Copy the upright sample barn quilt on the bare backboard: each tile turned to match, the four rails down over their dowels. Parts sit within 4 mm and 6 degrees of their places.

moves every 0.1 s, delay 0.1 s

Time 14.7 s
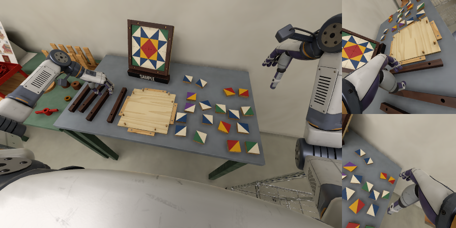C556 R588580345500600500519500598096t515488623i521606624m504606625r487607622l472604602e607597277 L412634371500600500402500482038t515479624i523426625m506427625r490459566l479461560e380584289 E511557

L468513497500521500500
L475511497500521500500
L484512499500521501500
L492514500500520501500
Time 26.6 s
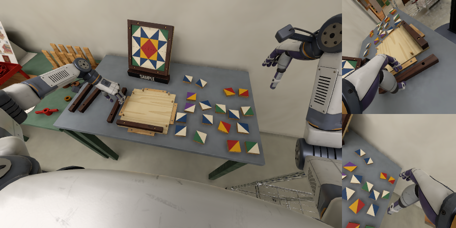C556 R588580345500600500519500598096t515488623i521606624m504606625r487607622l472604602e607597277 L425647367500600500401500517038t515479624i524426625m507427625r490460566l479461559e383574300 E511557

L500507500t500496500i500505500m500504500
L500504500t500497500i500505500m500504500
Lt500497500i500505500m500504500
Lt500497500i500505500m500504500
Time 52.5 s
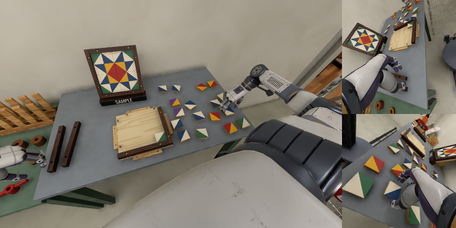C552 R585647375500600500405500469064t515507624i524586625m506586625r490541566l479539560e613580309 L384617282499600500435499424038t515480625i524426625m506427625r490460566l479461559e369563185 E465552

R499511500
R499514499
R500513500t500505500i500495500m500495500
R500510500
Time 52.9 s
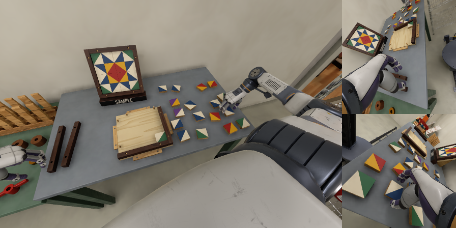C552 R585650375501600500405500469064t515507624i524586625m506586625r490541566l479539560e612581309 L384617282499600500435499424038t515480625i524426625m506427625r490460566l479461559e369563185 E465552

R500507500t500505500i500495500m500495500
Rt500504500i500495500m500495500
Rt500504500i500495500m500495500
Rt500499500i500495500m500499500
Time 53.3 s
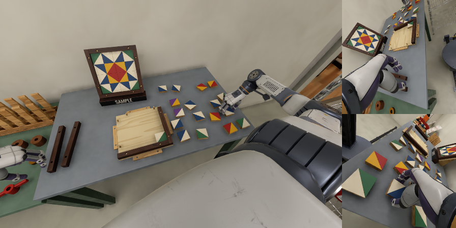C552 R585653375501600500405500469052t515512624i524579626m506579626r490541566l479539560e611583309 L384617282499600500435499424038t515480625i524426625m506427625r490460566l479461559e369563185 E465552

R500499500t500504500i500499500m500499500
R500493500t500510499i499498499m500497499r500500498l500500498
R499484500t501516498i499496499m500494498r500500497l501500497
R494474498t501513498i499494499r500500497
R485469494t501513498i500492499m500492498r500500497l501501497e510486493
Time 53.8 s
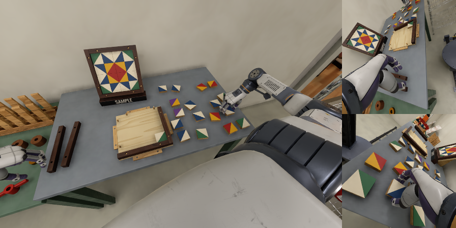C552 R585650374501600500405501470050t515514624i523579625m506579625r490541564l479539558e612582308 L384617282499600500435499424038t515480625i524426625m506427625r490460566l479461559e369563185 E465552

R471474487500500501500r500500497e510490489
R458482482r500500497l500500498e508496487
R450491478r500500497l500500498
R447496477500501500500
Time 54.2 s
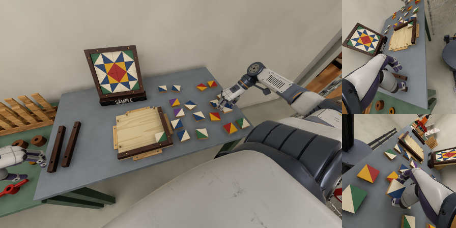C552 R575641371500600500405500469049t515514624i524578625m506578625r490540561l479540555e615578305 L384617282499600500435499424038t515480625i524426625m506427625r490460566l479461559e369563185 E465552

R446499477r500501497l500501498
R447500477e499502501
R447500477
R447500477t501514499r499501499l500501499
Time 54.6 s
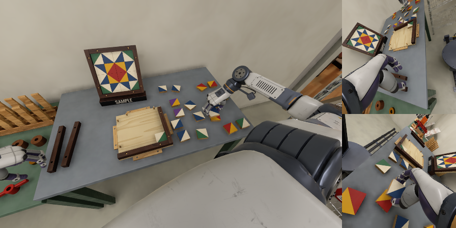C552 R554640362501600500405501470049t515514624i524578625m506578625r490541557l479541552e616580303 L384617282499600499435499424038t515480625i524426625m506427625r490460566l479461559e369563185 E465552

R447500478
R446500478
R446500478r500501499
R447500478
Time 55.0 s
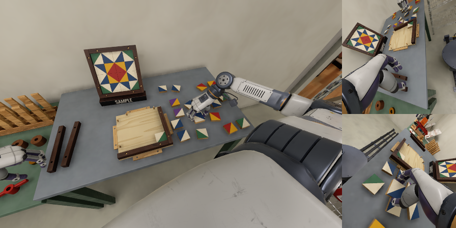C552 R533640353501600500405501470049t515514624i524578625m506578625r490542557l478542551e613580308 L384617282499600499435499424038t515480625i524426625m506427625r490460566l479461559e369563185 E465552

R446500477
R446500477
R446499477
R446499477
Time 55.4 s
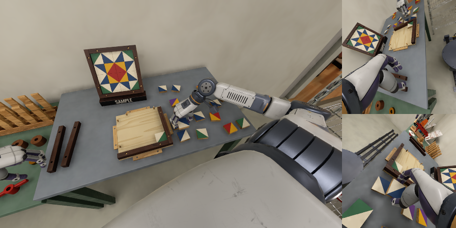C552 R512640344501600500405501470049t515514624i524578625m506578625r490543556l478542551e604589314 L384617282499600499435499424038t515480625i524426625m506427625r490460566l479461559e369563185 E465552

R447500477
R447500478500501501500
R448500478
R450500478
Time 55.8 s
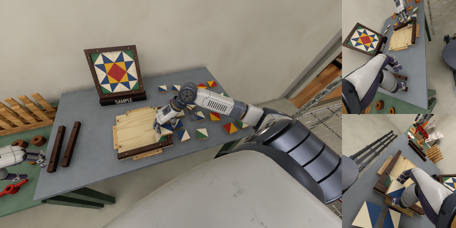C552 R491640335500600500404500471049t515514624i524578625m506578625r490543556l478542551e589602318 L384617282499600499435499424038t515480625i524426625m506427625r490460566l479461559e369563185 E465552

R456501481
R463502484
R473506488
R481508492
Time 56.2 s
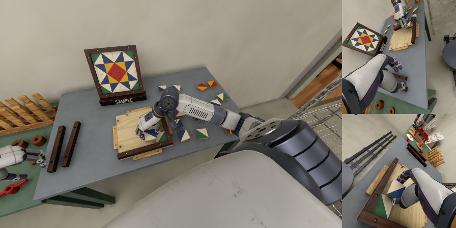C552 R474640328500600500404500471049t515514624i524578625m506578625r490543556l478542551e573611320 L384617282499600499435499424038t515480625i524426625m506427625r490460566l479461559e369563185 E465552

R490506496
R496502499
hold
hold
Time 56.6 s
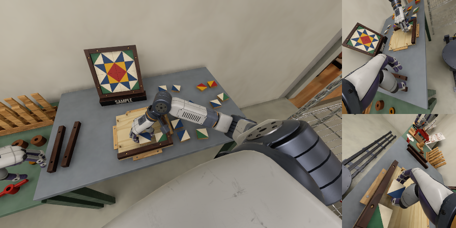C552 R469642325500600500404500471049t515514624i524578625m506578625r490543556l478542551e568613320 L384617282499600500435499424038t515480625i524426625m506427625r490460566l479461559e369563185 E465552

hold
R501506500
R501512500500499500500
R500516500
R500515500
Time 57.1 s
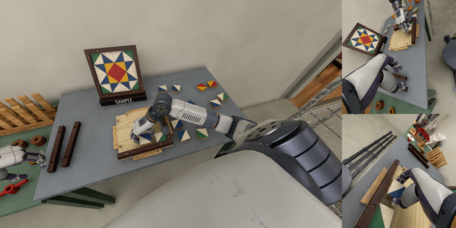C552 R469645325500600500404500471049t515514624i524578625m506578625r490543556l478542551e569614319 L384617282499600500435499424038t515480625i524426625m506427625r490460566l479461559e369563185 E465552

R500513499
R501509498
R501505497
R501503497t501511499i499495500m500495500
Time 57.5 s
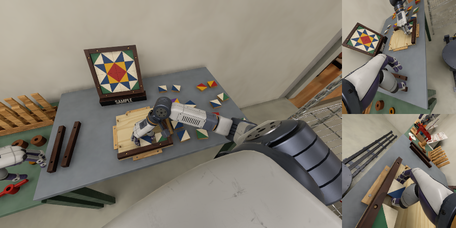C552 R469650325500600500405500470049t515514624i524578625m506578625r490543556l478542551e569615317 L384617282499600500435499424038t515480625i524426625m506427625r490460566l479461559e369563185 E465552

R502502498t500504500i500498500m500498500
R502501499500500499500t500499500i500501500m500501500
R501500500500500497500t500497500i500503500m500503500
R500499499501500495500t500495500i500505500m500505500e492502501
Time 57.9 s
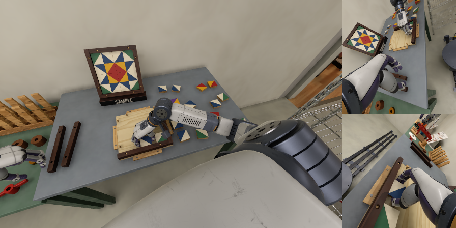C552 R469650324501600500404501470052t515512625i524580625m506580625r490543556l478542551e570615317 L384617282499600500435499424038t515480625i524426625m506427625r490460566l479461559e369563185 E465552

R498496499503500491500t500495500i500505500m500505500r500500503l500499501
R497494499505500486500t500498500r500499504l501498505
R497493499505500482500r500498507l500499504
R499493500505500482500r500499504l500499502
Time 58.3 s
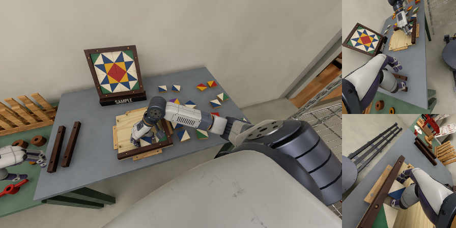C552 R469649324515599505406515471062t515508625i524585625m507585625r490542559l479540554e564615319 L384617282499600500435499424038t515480625i524426625m506427625r490460566l479461559e369563185 E465552

R506495502504500488500r500501503l500500502
R512497504r500500502
R515499505r500500502
R513500504l500500502
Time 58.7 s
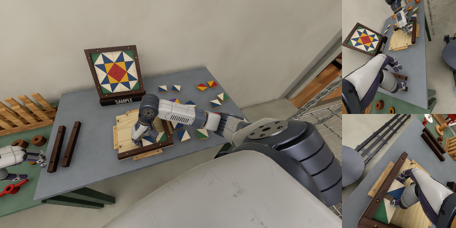C552 R473647325528596509409530472062t515508625i524585625m507585625r490541564l478540557e558613323 L384617282500600500435499424038t515480625i524426625m506427625r490460566l479461559e369563185 E465552

Rr500499501
Rr500499501
R500500500r500499501l501500501
hold
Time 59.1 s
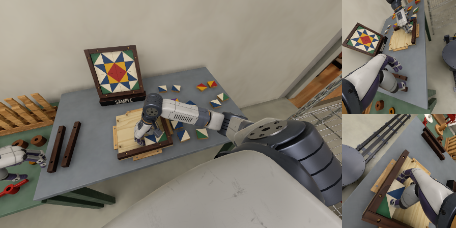C552 R475647326528596509409529472062t515508625i524585625m507585625r490540565l478540559e561612323 L384617282500600500435499424038t515480625i524426625m506427625r490460566l479461559e369563185 E465552

hold
R498498500l500499501
R496496500
R496489499500501500500
R500482500t500499500i500501500m500501500
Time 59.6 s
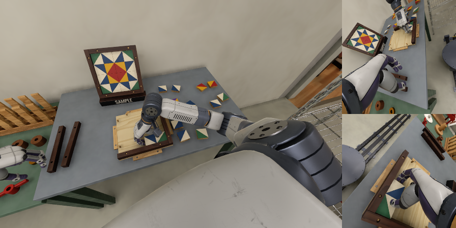C552 R474646326528596509409529472062t515508625i524585625m507585625r490540566l479539560e561612324 L384617282499600500435499424038t515480625i524426625m506427625r490460566l479461559e369563185 E465552

R511477502499500502500
R524478505498499505500m500501500
R540485508498498506500
R550492511498498507500
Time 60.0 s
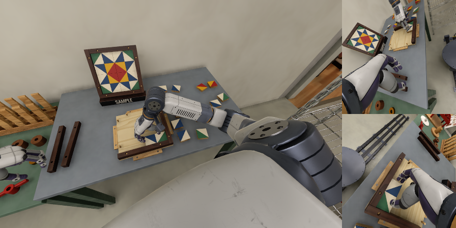C552 R478639326525596507408526472063t515508625i524586625m507586625r490540566l478539560e565610325 L384617282500600500435499424038t515480625i524426625m506427625r490460566l479461559e369563185 E465552

R556498512497498507500
R556500512497498507500e567466481
R553503511497498506500
R550506510497498506500
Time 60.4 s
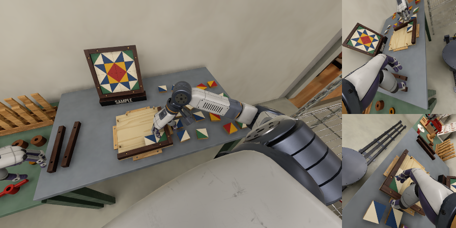C552 R498637331516599505407516468063t515508625i524586625m507586625r490540566l478539560e590599320 L384617282500600500435499424038t515480625i524426625m506427625r490460566l479461559e369563185 E465552

R541513509497499507500
R530520507498499507500
R518523504498498507500
R510520502498498507500
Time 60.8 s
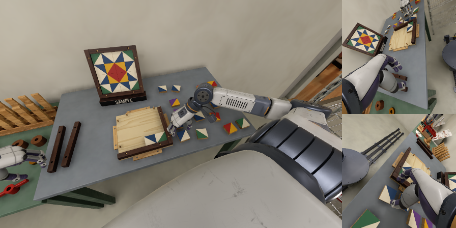C552 R514641334506600502406506466063t515508625i524586625m507586625r490540566l478539560e607585313 L384617282500600500435499424038t515480625i524426625m506427625r490460566l479461559e369563185 E465552

R504512501
hold
hold
hold
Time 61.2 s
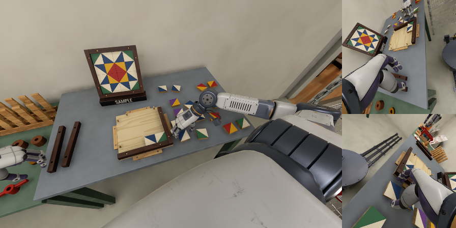C552 R516647334500600500407500464063t515508625i524586625m507586625r490540566l478539560e609585310 L384617282499600500435499424038t515480625i524426625m506427625r490460566l479461559e369563185 E465552

hold
R499506500
R499511500500499500500
R499515500
R500514500t500505500i500495500m500495500
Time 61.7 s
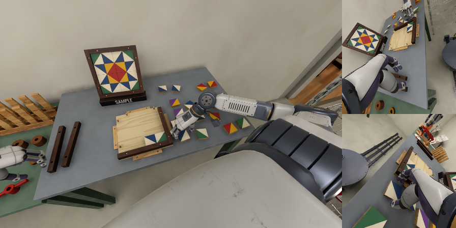C552 R516649334500600500407500464063t515508625i524586625m507586625r490540566l478539560e609586310 L384617282499600500435499424038t515480625i524426625m506427625r490460566l479461559e369563185 E465552

R500510500
R500506500i500495500m500495500
R500503500t500504500i500495500m500495500
R500502500t500504500i500495500m500495500
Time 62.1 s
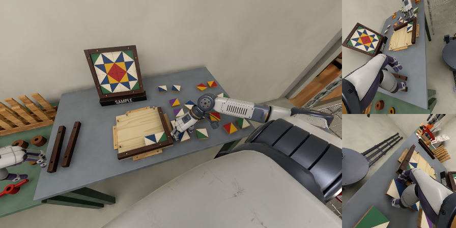C552 R516653334500600500407500464054t515512625i524580625m507581625r490540566l478539560e608589309 L384617282499600500435499424038t515480625i524426625m506427625r490460566l479461559e369563185 E465552

Rt500499500i499500500m500498500
R500499500t500504500i499499500l501500499
R500492500t501510499i500496500m500496499r500500498l501501498
R499483500t501514498i500494499m500495498r500500497l501500497
R492474498500501500500m500494498r500500497l501500497
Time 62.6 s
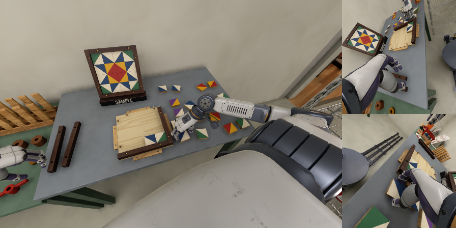C552 R516652334500600500407500464051t515513625i523579625m507579626r490540565l479539559e608588309 L384617282499600500435499424038t515480625i524426625m506427625r490460566l479461559e369563185 E465552

R482469495t500514498i499492499m499492498r500500497
R466474493500502500500r500500497l501500497
R452483490r500500497
R442492488m500493499r500500497l500500498
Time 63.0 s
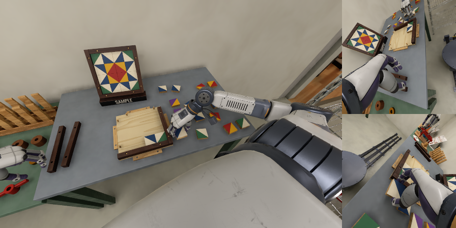C552 R510642333500600500406500465049t515514624i523578625m506578625r490540561l480539556e606588313 L384617282499600500435499424038t515480625i524426625m506427625r490460566l479461559e369563185 E465552

R440496488500501500500r500501497l500500498
R440499487500502500500
R440500487e442536508
R441500487500502501500r499501499l500501499
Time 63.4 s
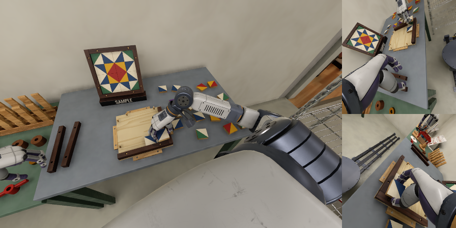C552 R487640328501600500406500467049t515514624i523578625m506578625r491540558l479539553e586604318 L384617282499600499435499424038t515480625i524426625m506427625r490460566l479461559e369563185 E465552

R444500488
R451500489500502501500
R458502490r500501499l500501499
R469506493500502500500
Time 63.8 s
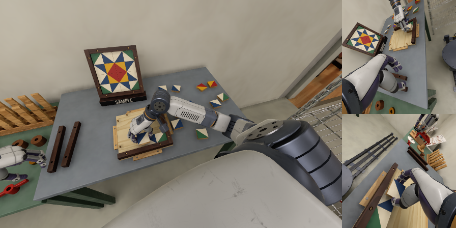C552 R466640323500600500405500469049t515514624i523578625m506578625r490541557l479540552e565614320 L384617282499600499435499424038t515480625i524426625m506427625r490460566l479461559e369563185 E465552

R479508495
R489506498r500502499l500501500
hold
hold
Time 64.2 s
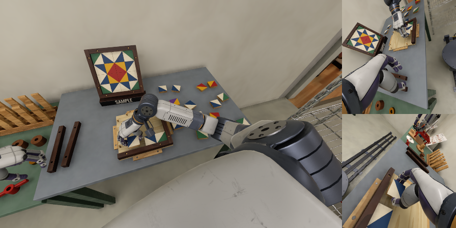C552 R456642321501600499405500470049t515514624i523578625m506578625r490542556l478541551e555617320 L384617282499600500435499424038t515480625i524426625m506427625r490460566l479461559e369563185 E465552

hold
R501506500500500501500
R501512500500500502500
R501516500
R501515500
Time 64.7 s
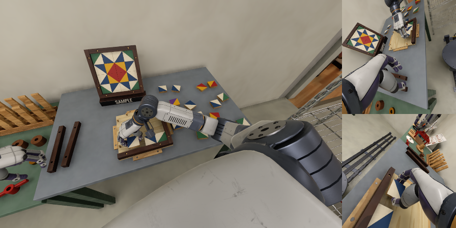C552 R456644321499600500405499470049t515514624i523578625m506578625r490543556l478542551e556617319 L384617282500600500435499424038t515480625i524426625m506427625r490460566l479461559e369563185 E465552

R500512499
R500509498
R501506497
R502503497t500510499i500495500m500494499
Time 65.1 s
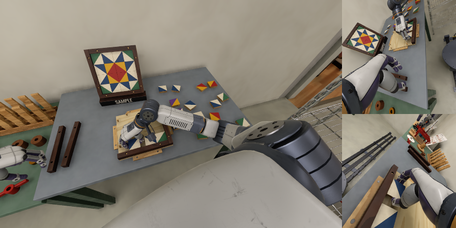C552 R456649321498600500405498470049t515514624i523578625m506578625r490543556l478542551e557618317 L384617282499600500435499424038t515480625i524426625m506427625r490460566l479461559e369563185 E465552

R502501498t500503500i500498500m500498500
R502501499t500499500i500501500m500501500
R501501500500500498500t500497500i500503500m500503500
R500499500501500495500t500495500i500505500m500505500
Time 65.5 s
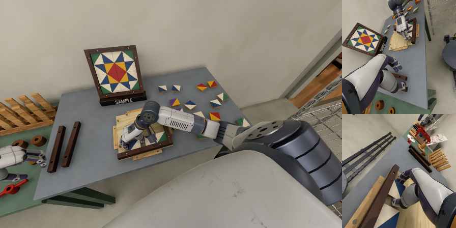C552 R456650320498600500404498470051t514513624i523579625m506579626r490543556l478542551e558619317 L384617282499600500435499424038t515480625i524426625m506427625r490460566l479461559e369563185 E465552

R498495499504500490500t501495500i500505500m500505500r500498504l501498502
R497493498506500484500t501498500i500503500r500499503l500499503
R496492499506500481500r500498507l501498506
R499494500506501482500r500499504
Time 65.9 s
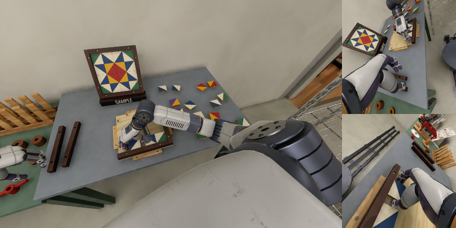C552 R456649320511599504405511471062t515508624i524585625m506585626r490542558l478540553e552617320 L384617282499600499435499424038t515480625i524426625m506427625r490460566l479461559e369563185 E465552

R506496502504500488500l500500503
R512498503r500500502l500500502
R514499505l500500502
R512500503r500500502
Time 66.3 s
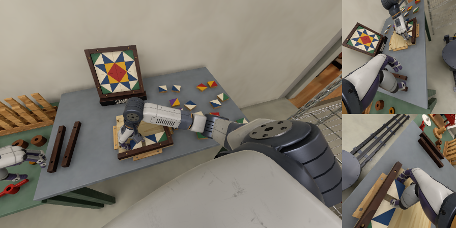C552 R459647321528596509409529472061t515509624i524585625m506585626r490541563l478540558e546615323 L384617282500600500435499424038t515480625i524426625m506427625r490460566l479461559e369563185 E465552

R507500502r500500502
hold
Rr500499501
hold
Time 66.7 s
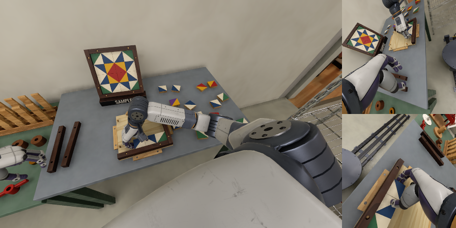C552 R462647322528596509409529472061t515509624i524585625m506585626r490541566l478539559e548615323 L384617282499600500435499424038t515480625i524426625m506427625r490460566l479461559e369563185 E465552

hold
R498498499
R496495499499501500500
R496488499
R500481501t500499500i500501500m500501500
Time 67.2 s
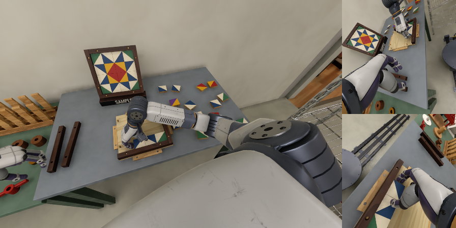C552 R461646322527596509408529472061t515509624i524585625m506585626r490540566l478539559e547615324 L384617282499600500435499424038t515480625i524426625m506427625r490460566l479461559e369563185 E465552

R511477506500500501500
R523479513499499502500i500501500
R537486521499500504500t500499500e539492503
R546494525498500504500e551491499
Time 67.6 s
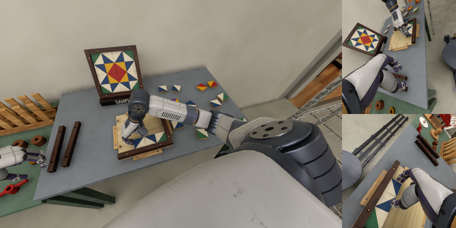C552 R465638324526596508408527472063t515508624i524586626m506586625r490540566l478539559e551612326 L384617282500600500435499424038t515480625i524426625m506427625r490460566l479461559e369563185 E465552

R551498528498500504500e557487496
R552499529499499504500
R551500528499499504500
R552500529499500504500
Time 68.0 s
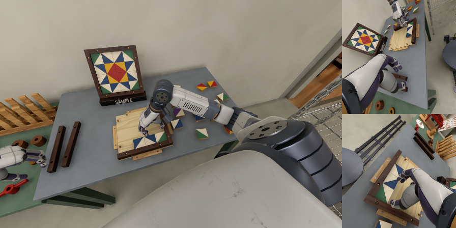C552 R483637334520598506407521471063t515508624i524586626m506586625r490540566l478539559e571607325 L384617282500600500435499424038t515480625i524426625m506427625r490460566l479461559e369563185 E465552

R552500529498500504500
R552500529498500504500
R551501528498499504500
R551500529499500504500e536471487
